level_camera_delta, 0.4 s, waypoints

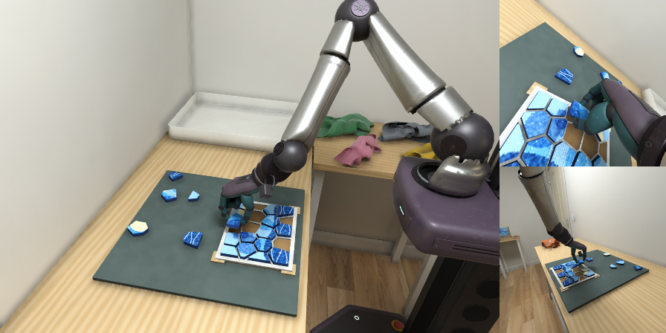R -6 596 701, -2 100 1, -96 -3 26, 15, tips 15 24 124, 15 66 126, 6 43 67, -10 41 60, -21 40 55. Base. Camera 659, 3 53 85, 100 -5 0

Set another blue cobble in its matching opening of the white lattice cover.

R504516510500481500485t500506499i501495499m500500500r500499500l500500500 B499500500
